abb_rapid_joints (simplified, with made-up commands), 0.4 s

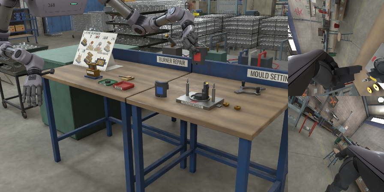R joints -42 12 130 150 45 -131, 282 -265 92, 26 -14 -95, 87 -40 30, 96, tips 15 -12 123, 26 105 124, 5 106 125, -16 106 122, -40 102 103. L joints 15 44 94 75 -59 -95, 600 442 271, 72 15 -68, -21 98 -1, 11, tips 16 -35 123, 22 -61 125, 5 -61 125, -12 -43 56, -28 -40 51. Torso joints 577. Base. Camera 1571 -643 552, -75 57 -33, 62 79 -4
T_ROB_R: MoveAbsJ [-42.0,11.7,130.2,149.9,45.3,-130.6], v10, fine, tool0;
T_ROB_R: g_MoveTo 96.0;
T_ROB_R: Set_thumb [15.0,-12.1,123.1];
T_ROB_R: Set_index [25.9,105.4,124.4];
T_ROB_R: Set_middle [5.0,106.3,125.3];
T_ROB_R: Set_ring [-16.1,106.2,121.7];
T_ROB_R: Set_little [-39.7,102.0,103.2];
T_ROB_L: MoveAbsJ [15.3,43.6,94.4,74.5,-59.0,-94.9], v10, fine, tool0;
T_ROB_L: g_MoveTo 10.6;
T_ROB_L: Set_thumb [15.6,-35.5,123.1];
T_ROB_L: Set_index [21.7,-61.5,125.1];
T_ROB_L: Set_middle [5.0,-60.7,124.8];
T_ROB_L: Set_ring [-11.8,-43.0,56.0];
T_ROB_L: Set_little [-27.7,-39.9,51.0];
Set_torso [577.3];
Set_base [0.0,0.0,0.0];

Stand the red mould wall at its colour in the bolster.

T_ROB_R: MoveAbsJ [-42.0,11.8,130.1,150.1,45.2,-130.5], v10, fine, tool0;
T_ROB_L: MoveAbsJ [16.7,32.6,82.5,71.2,-57.3,-109.1], v300, fine, tool0;
T_ROB_L: g_MoveTo 0.0;
T_ROB_L: Set_thumb [19.4,-66.6,108.1];
T_ROB_L: Set_index [19.7,-42.4,117.0];
T_ROB_L: Set_middle [5.0,-43.8,115.9];
T_ROB_L: Set_ring [-11.7,-43.1,56.0];
T_ROB_L: Set_little [-27.5,-40.0,50.9];
Set_base [0.0,0.1,0.0];
